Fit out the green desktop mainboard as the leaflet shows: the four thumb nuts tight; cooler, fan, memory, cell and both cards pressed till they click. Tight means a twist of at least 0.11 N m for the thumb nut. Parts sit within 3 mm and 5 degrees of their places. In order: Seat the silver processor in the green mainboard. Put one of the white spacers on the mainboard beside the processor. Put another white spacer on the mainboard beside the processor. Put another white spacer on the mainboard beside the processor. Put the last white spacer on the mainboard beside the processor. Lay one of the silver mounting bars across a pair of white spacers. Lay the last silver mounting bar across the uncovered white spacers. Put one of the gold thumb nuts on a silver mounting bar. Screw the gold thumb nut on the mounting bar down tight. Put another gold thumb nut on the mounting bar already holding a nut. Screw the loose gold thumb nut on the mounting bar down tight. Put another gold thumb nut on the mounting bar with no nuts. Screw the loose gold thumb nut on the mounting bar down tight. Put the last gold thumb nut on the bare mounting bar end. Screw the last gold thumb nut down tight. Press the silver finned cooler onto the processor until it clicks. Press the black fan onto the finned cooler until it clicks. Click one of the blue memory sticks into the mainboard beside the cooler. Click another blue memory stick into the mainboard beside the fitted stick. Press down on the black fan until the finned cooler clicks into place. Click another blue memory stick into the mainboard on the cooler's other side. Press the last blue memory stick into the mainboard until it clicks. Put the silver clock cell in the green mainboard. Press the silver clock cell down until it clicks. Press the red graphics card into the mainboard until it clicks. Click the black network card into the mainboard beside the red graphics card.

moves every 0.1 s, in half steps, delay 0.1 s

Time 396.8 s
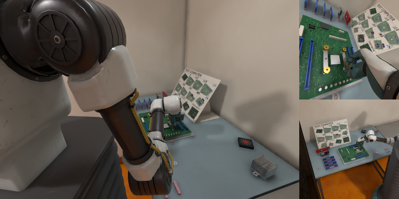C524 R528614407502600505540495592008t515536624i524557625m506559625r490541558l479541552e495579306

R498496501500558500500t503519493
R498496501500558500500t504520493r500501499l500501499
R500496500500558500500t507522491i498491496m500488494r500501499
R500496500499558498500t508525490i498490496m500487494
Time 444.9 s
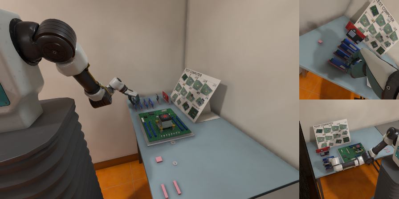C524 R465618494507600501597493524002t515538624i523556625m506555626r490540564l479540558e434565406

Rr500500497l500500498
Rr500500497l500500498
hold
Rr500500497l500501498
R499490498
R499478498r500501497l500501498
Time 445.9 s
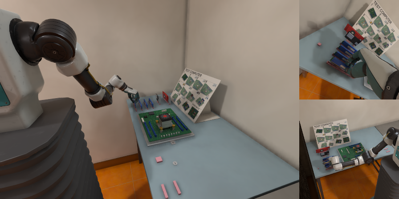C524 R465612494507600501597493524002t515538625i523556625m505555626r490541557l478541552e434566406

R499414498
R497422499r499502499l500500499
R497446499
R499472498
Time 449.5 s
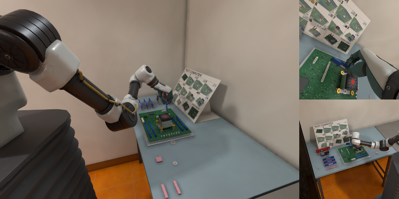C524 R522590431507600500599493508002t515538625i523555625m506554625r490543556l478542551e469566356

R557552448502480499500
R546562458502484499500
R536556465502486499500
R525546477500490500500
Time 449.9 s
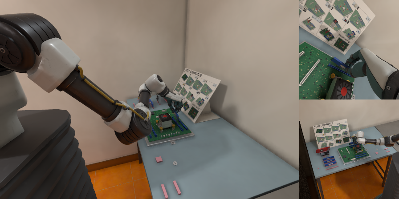C524 R533600421507600502598493520002t515538625i523555625m506554625r490543556l478542551e482566339

R513534485500494500500
R504518494
hold
hold
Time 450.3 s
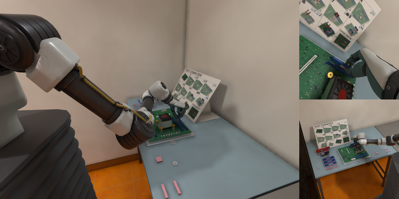C524 R536607419506600502597493524002t515538625i523555625m506554625r490543556l478542551e484565334

hold
Rt500518493m499488494
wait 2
R498498501499496498500
R496502502497492499500
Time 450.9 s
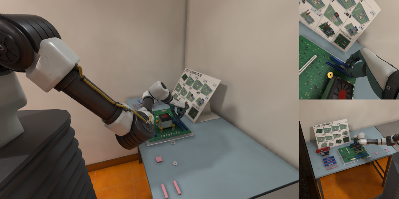C524 R536607418507600502597493524002t515538625i523555625m505554625r490543556l478542551e484565334

R496506502497492499500
R496508502
R498508501500498500500
R497508499
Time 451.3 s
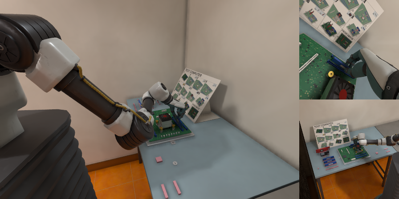C524 R536608419507600501596493528002t515538625i523555625m505554625r490543556l478542551e483566334

R497508499
R497510499
R497510499
R497512499
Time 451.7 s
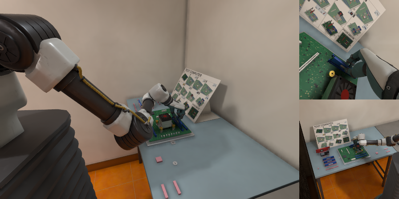C524 R536610419507600501596493528002t515538625i523555625m505554625r490543556l478542551e482566334

R499514498
R499516498
R498498501500500500500
R497496499
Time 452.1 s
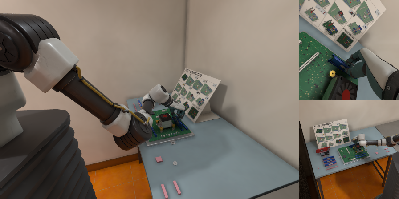C524 R536611419507600501596492528002t515538625i523555625m505553625r490543556l478542551e482566334

hold
hold
hold
Rt499518493
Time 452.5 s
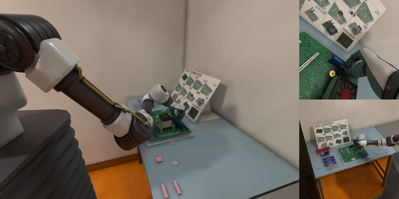C524 R536611419507600501596493528002t515538625i523555625m505553625r490543556l478542551e482566334

hold
R499502498498498501500
R499508498498496501500
R499512498
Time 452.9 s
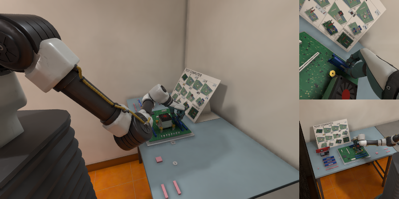C524 R536611419507600501596493529002t515538625i523555625m505553625r490543556l478542551e482566334

R499514498500498500500
R499518498
R499522498
R499526498
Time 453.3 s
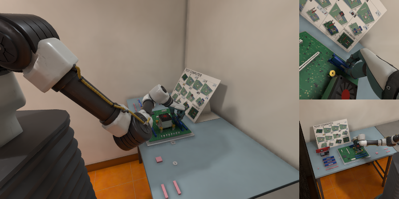C524 R536611419508600502595492531002t515537625i523555625m505553625r490543556l478542551e482566334

R499530498t502520493m500492497
hold
hold
R496516495
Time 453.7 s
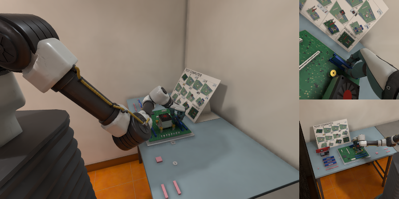C524 R536613419508600501595492531002t514537625i523555625m506553625r490543556l478542551e482567334

R494516496
hold
hold
hold
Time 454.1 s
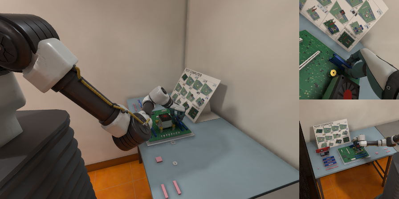C524 R536613419508600502595492531002t515538625i523555625m506553625r490543556l478542551e482567334

hold
R494518496
hold
R494518496498494501500
R494518496498488501500
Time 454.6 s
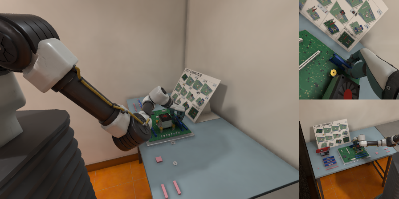C524 R536613419508600502595492531002t515538625i523555625m506553625r490543556l478542551e481567334

R496518497499488503500
hold
R499516498497506504500
R499516498496514502500
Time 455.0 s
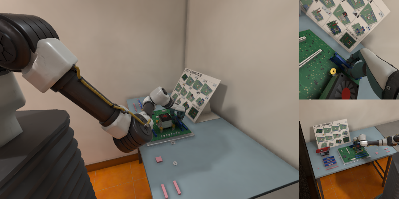C524 R536613419508600502593492536002t515538625i523556625m506553625r490543556l478542551e483566332

R499518498498520501500
R497516499498518501500
R496516497498514501500
R496518497498504501500
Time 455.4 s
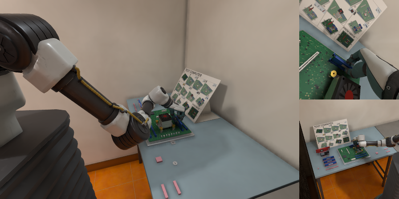C524 R536613419508600501596492526002t514538625i523555625m506554625r490543556l478542551e481567336

R496518497499494503500m500490495
R496516495499488503500
R496516495499490503500
Rm499491496
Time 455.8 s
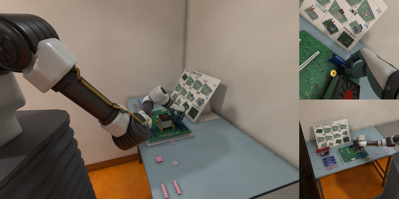C524 R536613419508600502595492529002t515538625i523555625m507553625r490543556l478542551e481567335

R495516498
hold
hold
R496516497498500501500t503528488i498488495m499487494r500500501l501500501
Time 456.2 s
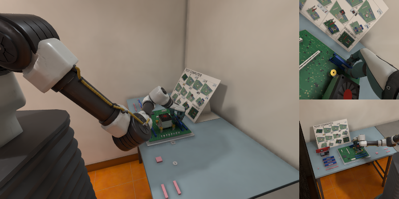C524 R536613419508600502595492530002t515538625i523555625m506554625r490543556l478542551e482567334

Rt505536482i497484493m498483491
R496518497t505537480i496483492m498483490
Rr500500499
R495518498t504536481l500500499
R494518496
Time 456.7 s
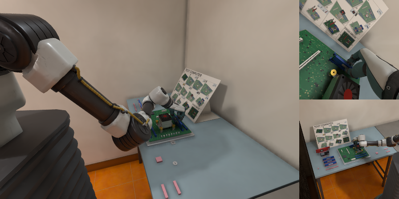C524 R536613419508600502595492531000t514539624i521555625m506554625r490543557l478542551e481567334

R493518495499490503500
R493518495499480503500
R497518495496482502500
R500518496496494502500
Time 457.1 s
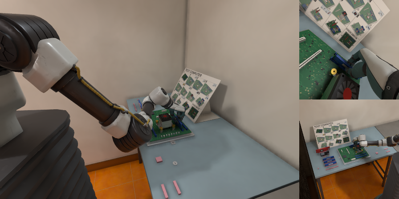C524 R535613419508600502593492537000t514539624i520556625m505554625r490543556l478542551e482567332

R501518497499510503500
R502518499499522503500
R502518499498530501500t503535481i500481491
R501518497498530501500
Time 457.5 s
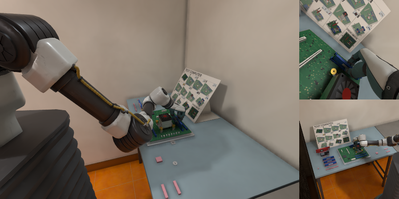C524 R536613419507600502594492534000t514539624i520556625m505553625r490543556l478542551e482567333

R496518497498522501500t506536481i499483492
R494518496498508501500
R496518495496492502500
R495516494498480501500
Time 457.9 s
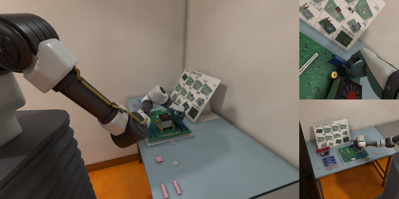C524 R536613419508600501597492521000t513540624i520555625m505555625r490543556l478542551e479567338

R495516494499484503500
R497516495499492503500
hold
hold
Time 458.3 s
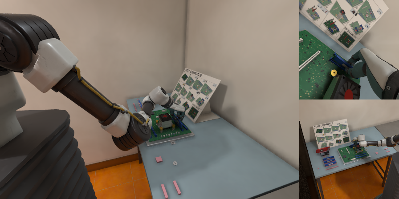C524 R536613419508600502595492530000t514540624i519556625m505555625r490543556l478542551e481567334

R497512495
R498506496
R498500496t505535482i501481492
R498494496
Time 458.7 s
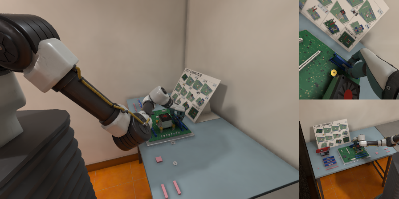C524 R536613419507600501595493531001t514540624i519556625m505555625r490543556l478542551e482567334

hold
Rt502535481i494484493
hold
hold
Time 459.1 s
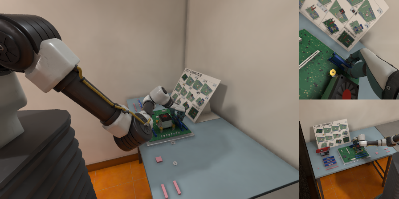C524 R536613419507600501595493530001t516539624i525556625m505554625r490543556l478542551e482567334

hold
hold
R497488499
R497482499i496483492
R498476501
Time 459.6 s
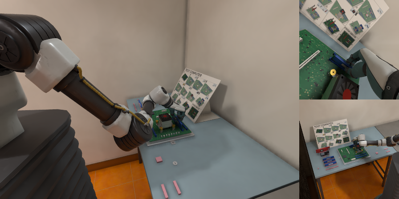C524 R536613419507600501595494530001t516539624i524556625m505554625r490543556l478542551e482567334

R498472501
R497476499
R499480498
hold
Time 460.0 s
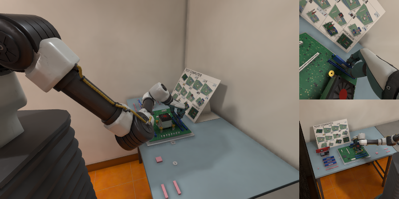C524 R535608419507600501595493530001t515539624i523556625m505554625r490543556l478542551e484566333

hold
R497496499
Rt501535481
hold
hold
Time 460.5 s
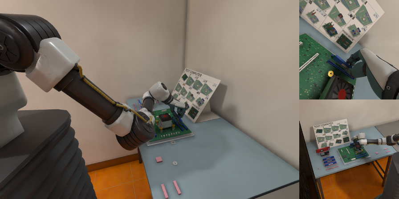C524 R536608419507600501595493530001t515539624i523556625m505554625r490543556l478542551e484565333

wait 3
R497498499500498500500
R497502499497494499500
R498506496497492499500
R498508496498492501500
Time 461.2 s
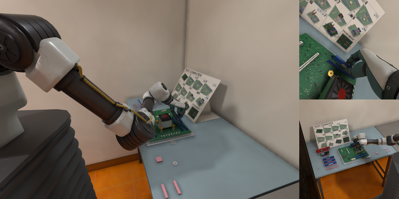C524 R536608419507600500595493532001t515539624i523556625m505554625r490543556l478542551e484565333

R498508496500494500500
R496508497500496500500
R497508499
R497508499
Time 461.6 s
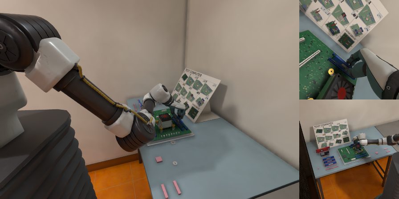C524 R536610418507600500593494536001t515539624i523556625m505554625r490543556l478542551e484565332

R498508501t500535482
R497508499
R497508499
R497512499
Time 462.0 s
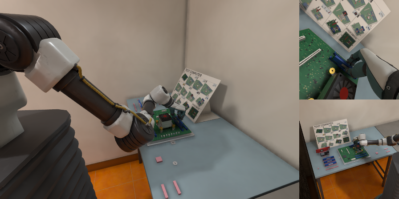C524 R536612418507600500593494536001t514539624i523556625m505554625r490543556l478542551e483566332

R497516499
R500498500500500500500
R499496498
hold
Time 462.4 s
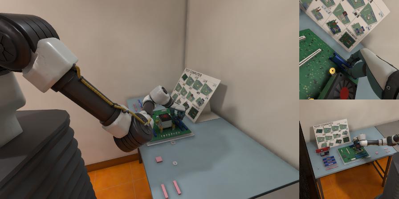C524 R535612418507600500593493536001t514539624i523556625m505554625r490543556l478542551e483566332

hold
hold
hold
R496492500
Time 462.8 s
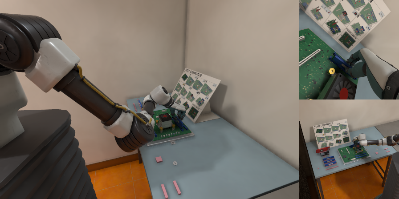C524 R536612418507600500593493536001t514539624i523556625m505554625r490543556l478542551e483566332

R497486499
R497482499
R499482498
R498486501
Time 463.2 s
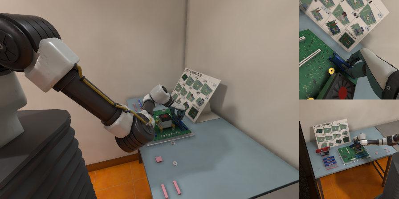C524 R536611418507600500593493536001t514539624i523556625m505554625r490543556l478542551e484566331

hold
hold
R497496499498500501500
hold
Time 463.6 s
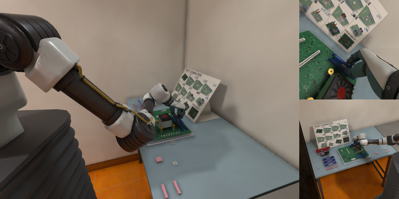C524 R536609418507600500593493536001t514539624i523556625m505554625r490543556l478542551e485565331

hold
hold
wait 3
R498498501500504500500
R497502504498510501500
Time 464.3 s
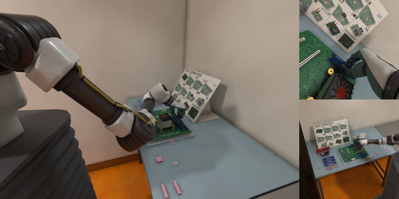C524 R535609418507600499593494536001t514539624i523556625m505554625r490543556l478542551e485565332

R496504506497512499500
R497506504
R496508502t499535481
R499508498
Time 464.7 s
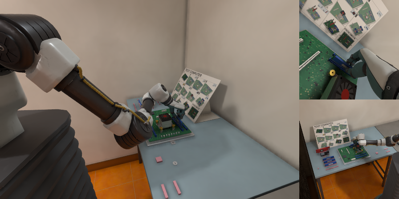C524 R535611419507600498595494531001t514539624i523556625m505554625r490543556l478542551e482566335

R497508499
R499508498
R497510499
R497512499
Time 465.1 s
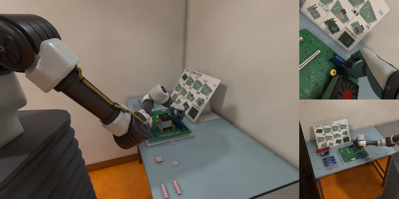C524 R535612419507600498595494531001t513539624i523555625m505554626r490543556l478542551e481567336

R497514499
R497514499
R497496499
R497496499
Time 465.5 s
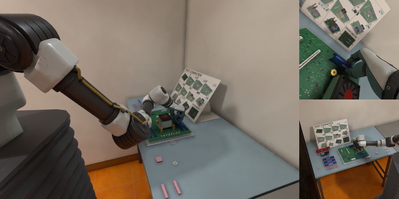C524 R536613419507600498595493531001t513539624i523555625m505555626r490543556l478542551e481567336

hold
hold
hold
hold
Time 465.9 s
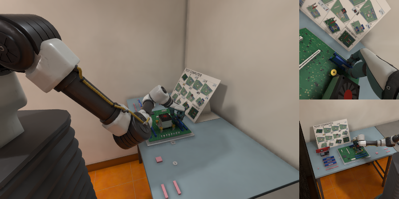C524 R535613419507600498595494531001t513539624i523555625m505555626r490543556l478542551e481567336

R497502499500504500500
R495506498500508500500
R495510498
R495514498
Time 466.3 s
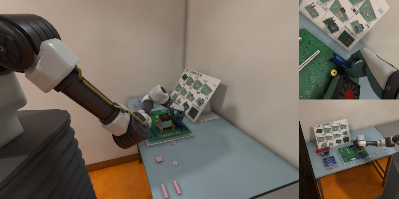C524 R535613419507600498596494528001t513540624i523555625m505555626r490543556l478542551e480567336

R495518498t501534482m499480489
R495520498
R495524498
R495528498t507535481m498481489
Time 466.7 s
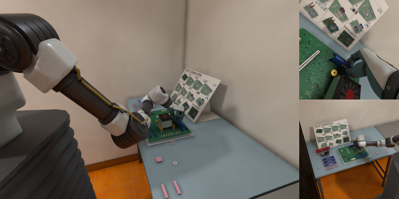C524 R535613419508600498596493527000t513540624i523555625m507555626r490543556l478542551e480567337

R495528498497500504500
hold
hold
R495528498
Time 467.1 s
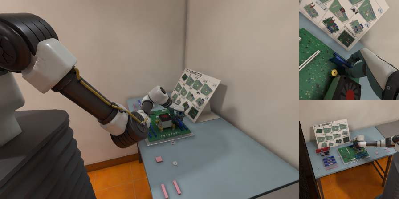C524 R535614419508600498596493528000t513540624i523555625m505555626r490543556l478542551e480567338

hold
R492528497
hold
R492528497497494504500
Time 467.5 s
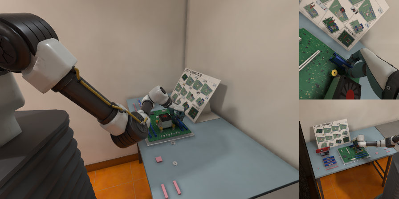C524 R535614419508600498596493528000t513540624i523555625m505555626r490543556l478542551e480567338

R492528497497488504500
R492528497499488503500
R495528498499496503500
R497528499497506504500
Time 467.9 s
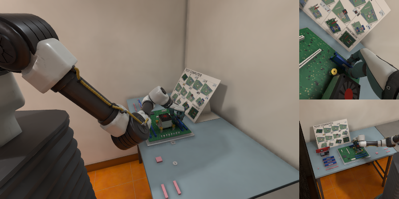C524 R535614419508600499594493533000t514540624i523556625m505555625r490543556l478542551e481567336

R497528499497514504500
R496528500497518504500
R495528498499518503500
R492528497497514504500
